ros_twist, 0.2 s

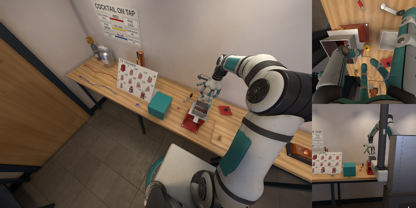R 589 136 248, -14 -3 -99, 53 -85 -5, 34, tips 0 -25 146, 111 -36 131, 15 20 147, -14 20 147, -113 -37 129. Base. Camera 4 224 839, 48 28 -83, 50 -87 0

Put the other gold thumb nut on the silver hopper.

twist: {linear: {x: -0.047, y: -0.129, z: -0.002}, angular: {x: -0.03, y: -0.05, z: -0.09}}
gripper: {position: 0.039}
thumb: {thumb_x: 0.000, thumb_y: 0.000, thumb_z: 0.000}
index: {index_x: 0.000, index_y: 0.000, index_z: 0.000}
middle: {middle_x: 0.000, middle_y: 0.000, middle_z: 0.000}
ring: {ring_x: 0.000, ring_y: 0.000, ring_z: 0.000}
little: {little_x: 0.000, little_y: 0.000, little_z: 0.000}
cmd_vel: {linear: {x: 0.000, y: 0.000}, angular: {z: 0.00}}
